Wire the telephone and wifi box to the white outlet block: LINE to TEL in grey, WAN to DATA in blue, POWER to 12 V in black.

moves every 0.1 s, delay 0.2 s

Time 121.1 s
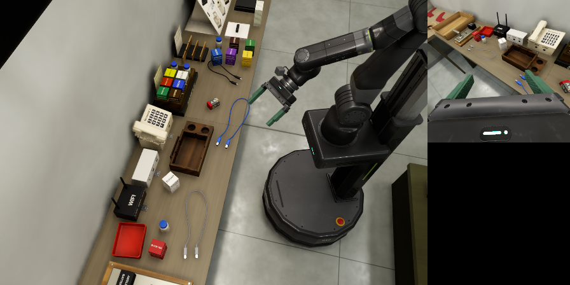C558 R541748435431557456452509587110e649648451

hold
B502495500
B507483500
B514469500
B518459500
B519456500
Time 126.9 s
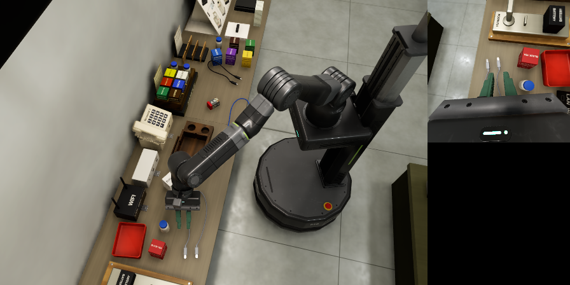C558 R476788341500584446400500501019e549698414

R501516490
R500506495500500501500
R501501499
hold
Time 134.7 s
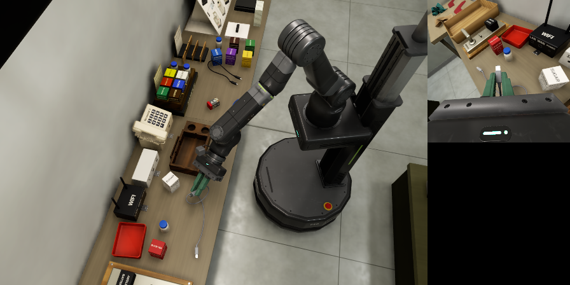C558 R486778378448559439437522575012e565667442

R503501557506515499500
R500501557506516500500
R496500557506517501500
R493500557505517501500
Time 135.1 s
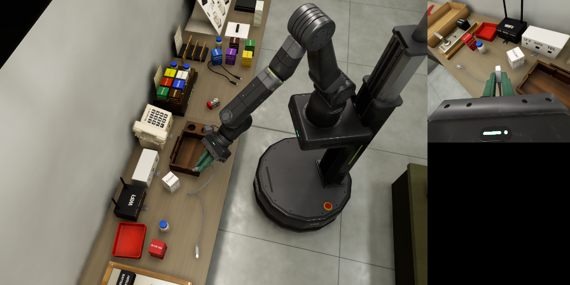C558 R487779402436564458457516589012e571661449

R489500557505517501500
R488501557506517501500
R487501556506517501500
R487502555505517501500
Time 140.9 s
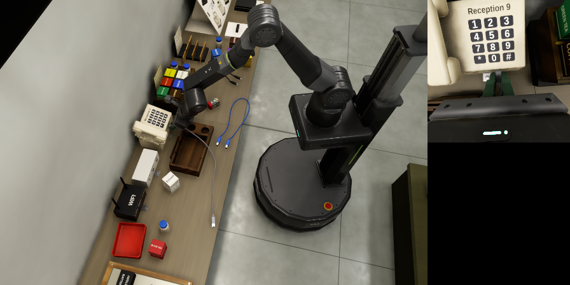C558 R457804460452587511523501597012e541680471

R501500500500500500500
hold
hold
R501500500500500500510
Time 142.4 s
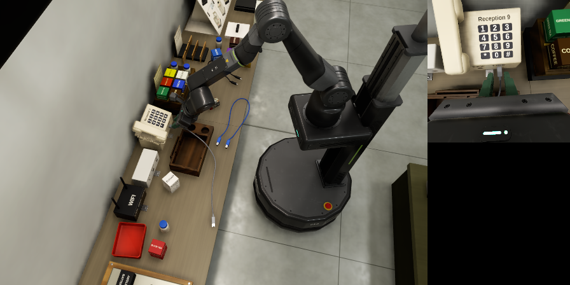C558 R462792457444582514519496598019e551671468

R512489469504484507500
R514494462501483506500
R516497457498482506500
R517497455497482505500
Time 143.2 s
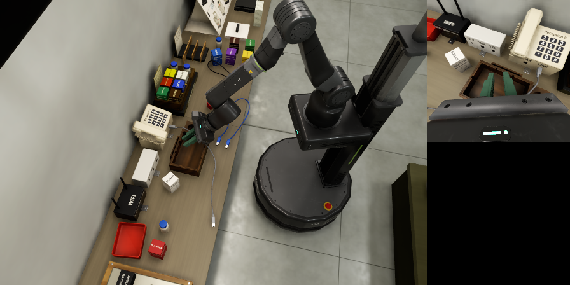C558 R475785424430569482470494595019e561665458

R520498453495482504500
R520498453495481504500
R520498456495481504500
R518497459496482504500
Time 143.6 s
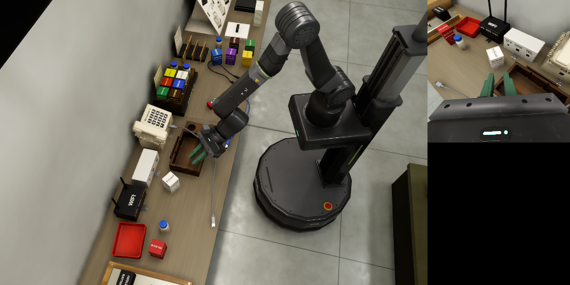C558 R483784403434562458445498584019e562666452

R516497465498482504500
R515498470500481503500
R513499475501481502500
R511499479503481502500
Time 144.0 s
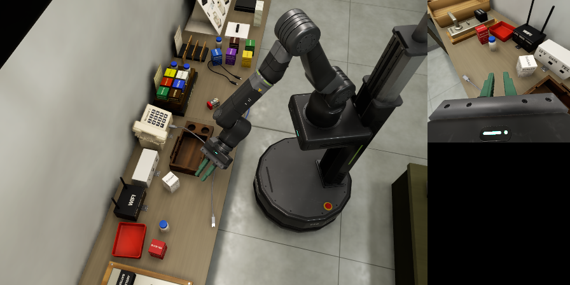C558 R490784387445557439424497565019e561668447

R511500483504482500500
R511500485506483499500
R510502486508483498500
R509503487509483497500
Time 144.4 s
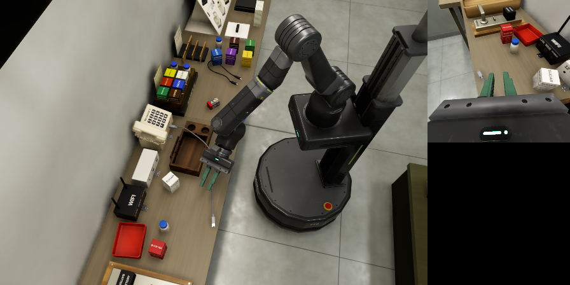C558 R494784378463561430409494542019e562669443

R509505488510485496500
R510507489512486496500
R511511490513487496500
R510515490514488496500
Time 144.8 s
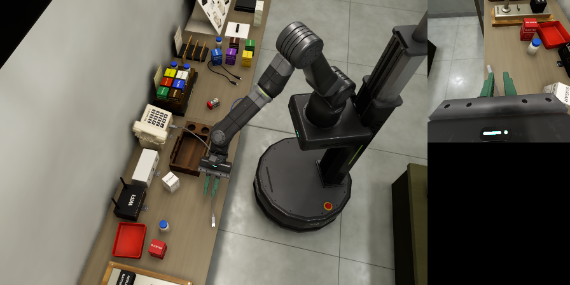C558 R498787372484573434402495518019e562671436

R508521487514491496500
R505525485512493497500
R503524488509496498500
R501519492505499499500
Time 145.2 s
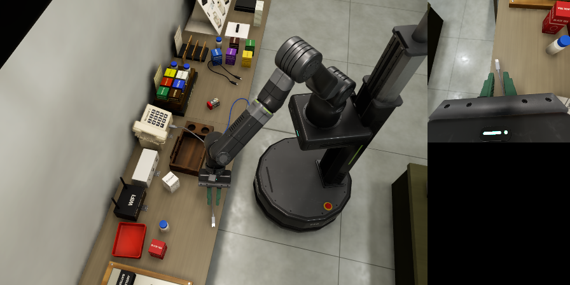C558 R501796366498586449400499503019e560677426

R500510497
R500502500500500500500
hold
hold
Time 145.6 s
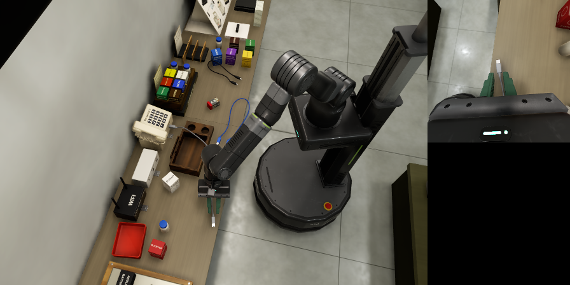C558 R501801364499588453400500502019e559681423

hold
hold
hold
R501499502
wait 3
R501503496500499500500
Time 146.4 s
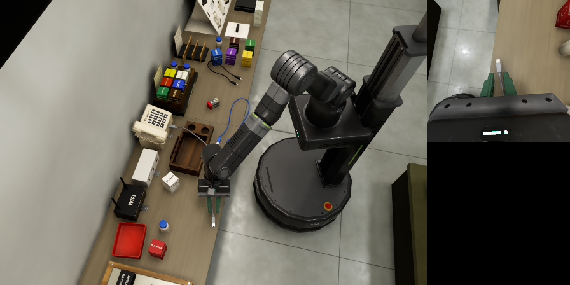C558 R501801364499588453400500502019e559681423

R501507491500498500500
R501511488500497500500
R500511489
R501511494500499500500
R501509498
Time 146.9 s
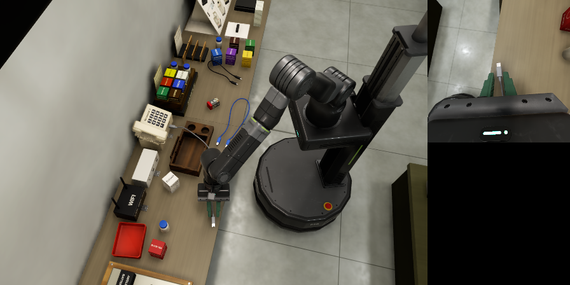C558 R501805360501588453400500499019e557686419

R501505501
hold
hold
R501499501500500500497
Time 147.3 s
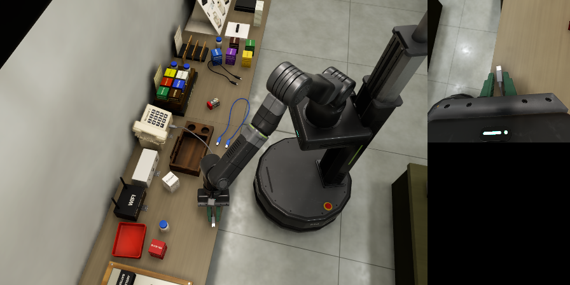C558 R501809359501588453400500498019e556687418

R500499501500500500496
hold
hold
hold
R501499501500500500497
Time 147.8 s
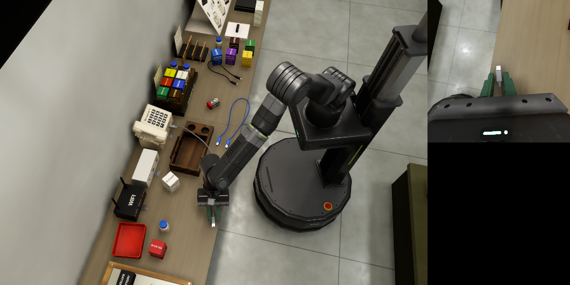C558 R501809359501588453400500498015e556687418

hold
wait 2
R501501501
R501504500
R501506500
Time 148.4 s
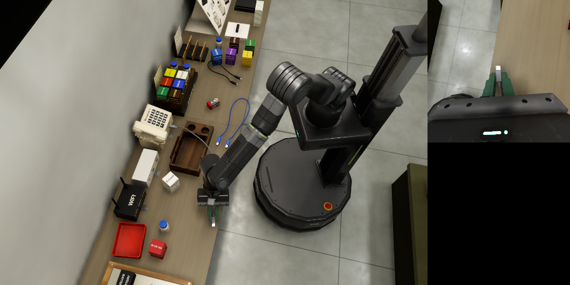C558 R501809359501588453400500498013e556687418

R501506500
hold
hold
R501500501500500500494
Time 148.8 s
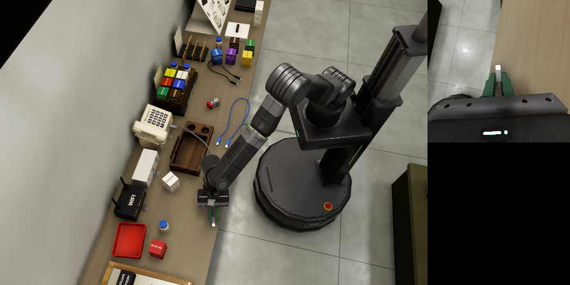C558 R501810359501588453400500498013e555688417

R501499501500500500494
R501499501500500500494
hold
hold
hold
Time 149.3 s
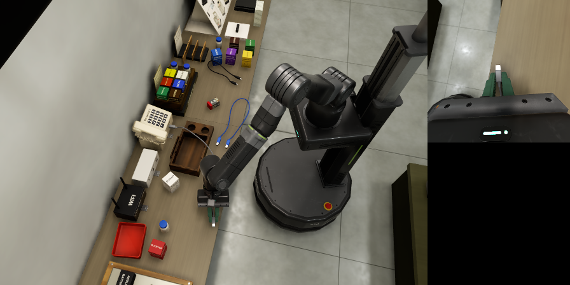C558 R501810359501588453400500498012e555688417

hold
R501489502498500501500
R502478502496501501500
R501470501492504502500
R499469499488507502500
R498472498486510501500
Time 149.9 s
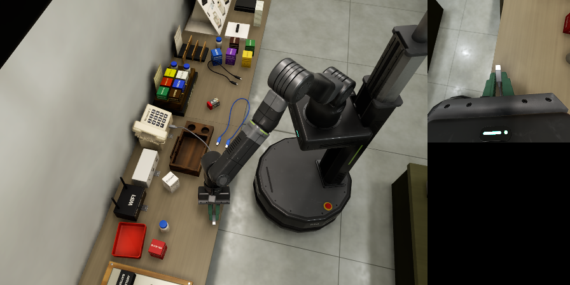C558 R502803359498585448400498501012e558683421

R497476497486511501500
R497478497487512501500
R498479499488514500500
R499479500488514500500
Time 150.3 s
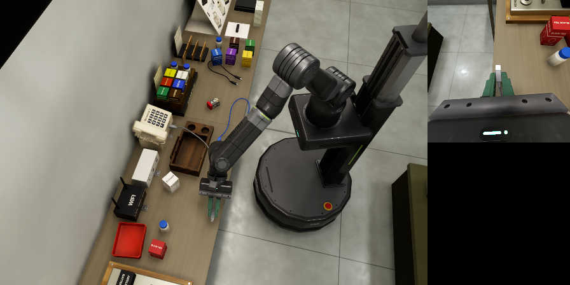C558 R500792357487573433402498518012e561677427

R498480501489515500500
R497480504490516500500
R497480508491516500500
R496481514493516499500
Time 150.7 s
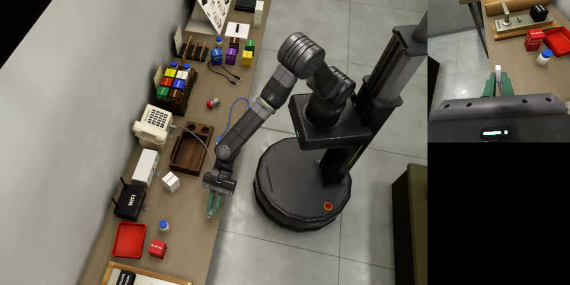C558 R499785357473563427407502537012e563673431

R496483520496517499500
R495486529499518500500
R493489537501518500500
R492492543503518500500
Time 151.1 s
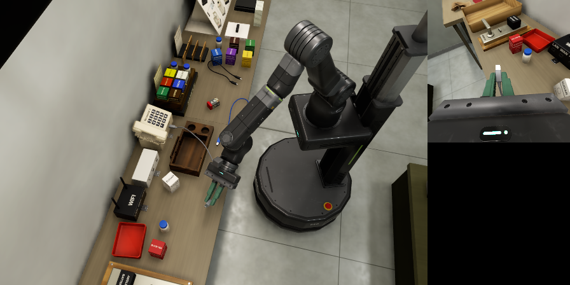C558 R497777364455557431420507559012e568667437

R493496544505518500500
R493498540506516500500
R491499534505513501500e508495503
R489498531504513501500e504498504
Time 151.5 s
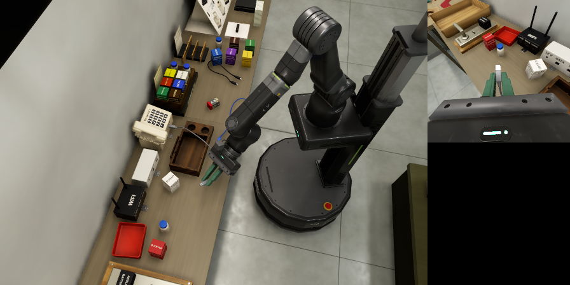C558 R493774384437560451440502580012e574661444

R484498533504515502500
R479500537505517502500
R473501534504518502500
R470502530503518501500
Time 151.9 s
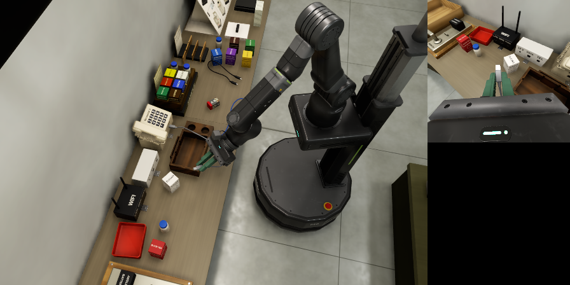C558 R486774399427561470460496591012e574661446

R470504524501518500500
R473507519500518499500
R480509514498518497500
R487511511497518496500
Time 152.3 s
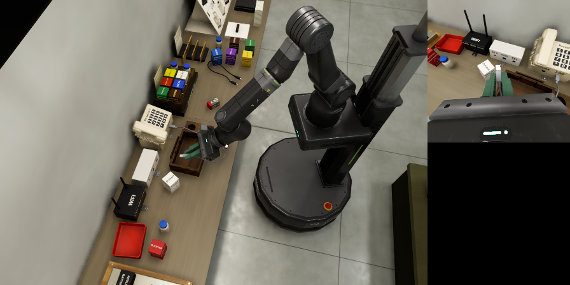C558 R473777410422562493486494599012e567665445

R490509509497517496500
R489510507497516496500
R487519508498514497500
R486527507498511499500
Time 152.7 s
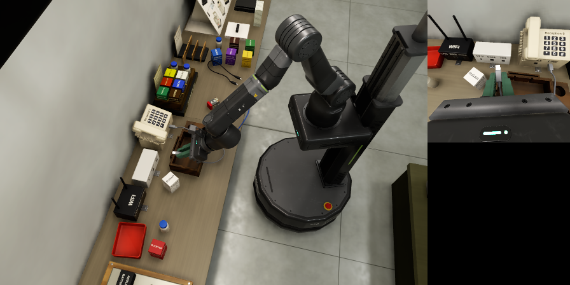C558 R467781414427567510512498599012e560670443

R489525504499506501500
R494517503500502501500
R499508501
hold
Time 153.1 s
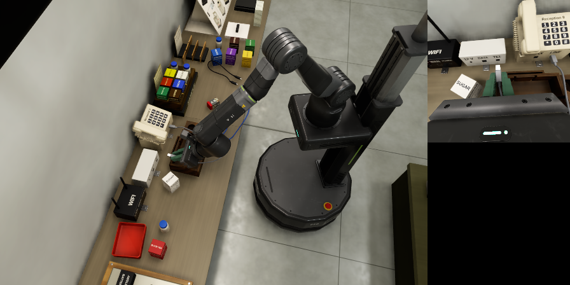C558 R462792416428568517523499597012e552677439

hold
hold
R497501502499501496500
R493503503498501492500
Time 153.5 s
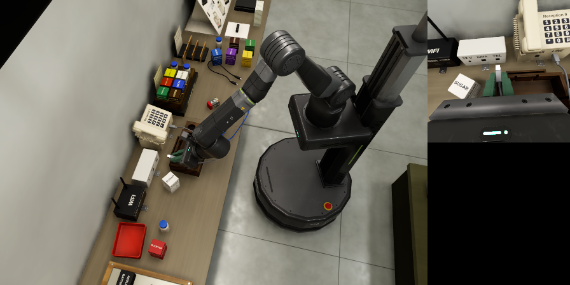C558 R462793416428568517522499597012e552678439

R489505504497500489500
R486506503496499486500
R484506504496500485500
R486506503496500486500
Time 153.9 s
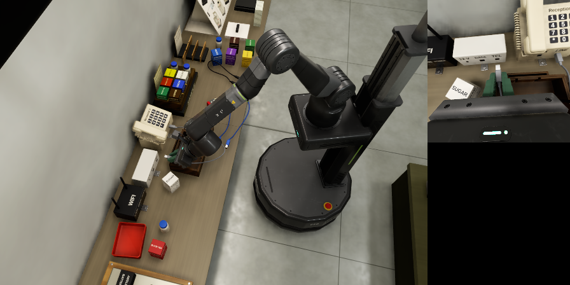C558 R457795417441579515523499597012e547680444

R490511502496499490500
R494516501497499494500
R496517502
R498515501
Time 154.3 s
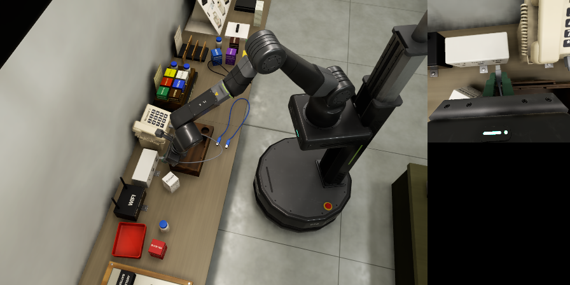C558 R452800417454588510523500597012e540686447

R499513501
hold
hold
hold
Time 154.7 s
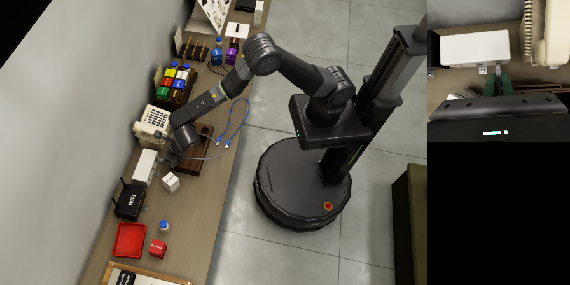C558 R452802417454588510523501597012e538688447

R500511502501501499500
R499514502
R498515502501500498500
R498516503501500498500
R496516503
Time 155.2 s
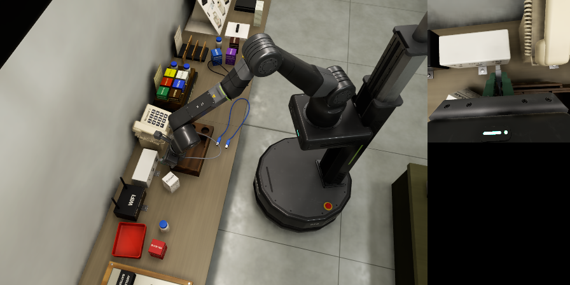C558 R451802417454588511523500597012e538689447

R493514503
R492514504
R493506503
R492500503
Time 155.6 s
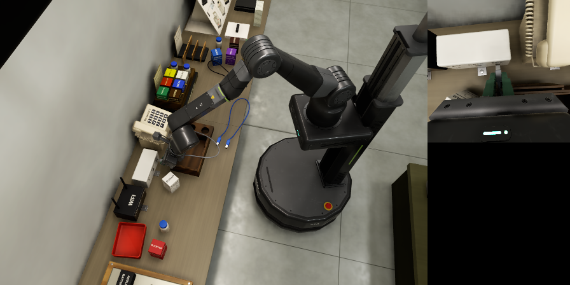C558 R450806418456589511523499597012e536691447

hold
hold
R495500502
R498500502
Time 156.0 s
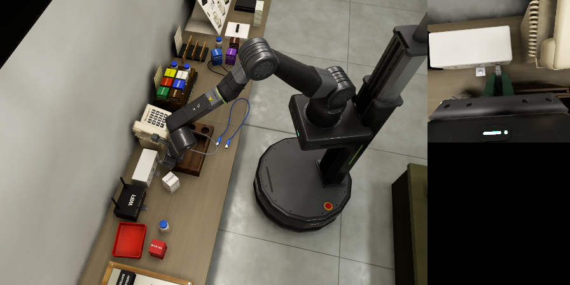C558 R450806418457590511523499597012e535692447

R501500501
R503500501
hold
R503500502
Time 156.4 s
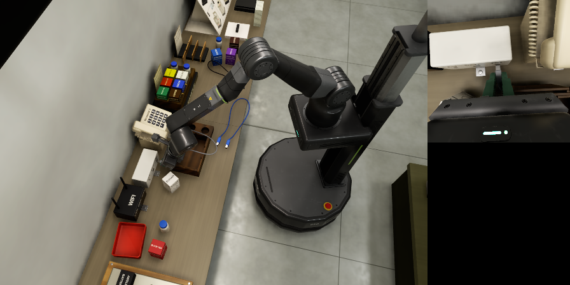C558 R450806418456589511523499597012e536691447

hold
hold
R501500501
R500499501
R498499501
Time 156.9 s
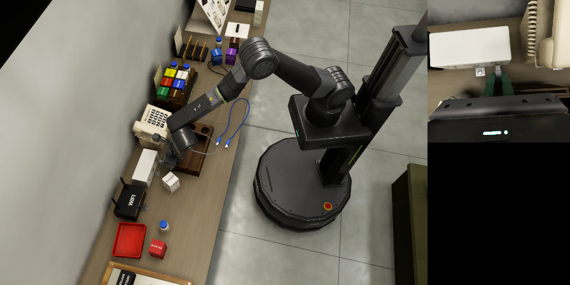C558 R450806418456589511523499597012e536691447

R496498502
R494499502
R492499502
R492499502
hold
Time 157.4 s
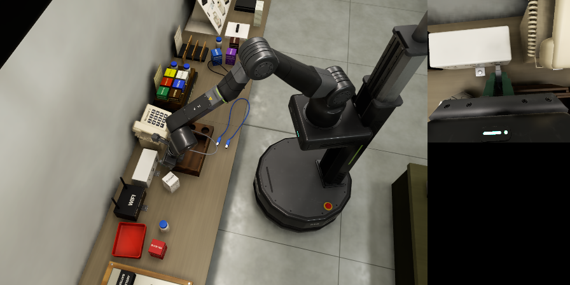C558 R450806418457589511523499597012e535692447

hold
R495499501
R498499501
R501499501
R503499500
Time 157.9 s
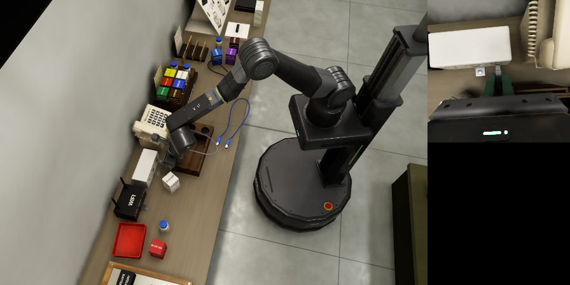C558 R450806418457589511523499597012e536691447

hold
hold
R501500501
R500502501
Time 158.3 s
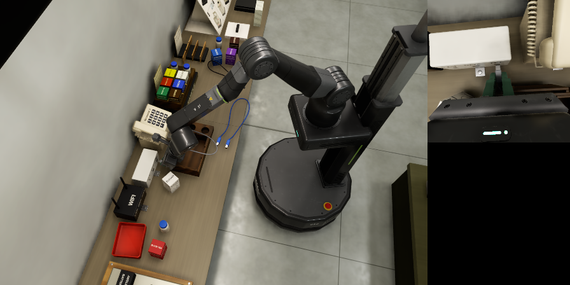C558 R450806418455589511523499597012e536691447

R498502501
R496502502
R494502502
R492502502
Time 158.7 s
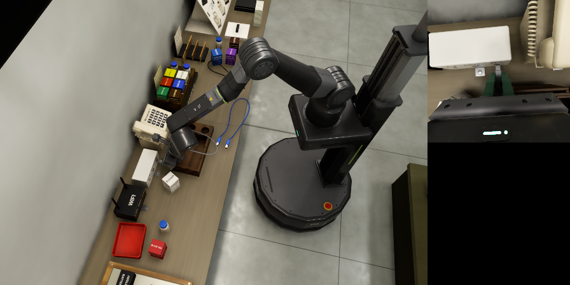C558 R450806418456589511523499597012e536691447

R492501502
hold
hold
R495501502
R498501501
